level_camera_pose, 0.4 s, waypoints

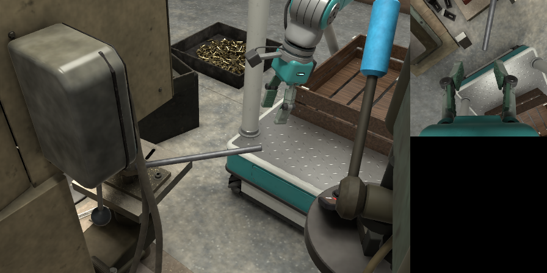R 146 525 740, -23 97 -5, -33 -3 94, 53. Camera 1116, -1 63 78, 100 1 0
R537631435477597495467497594053

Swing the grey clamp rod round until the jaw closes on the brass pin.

R525651438466594496491500600053
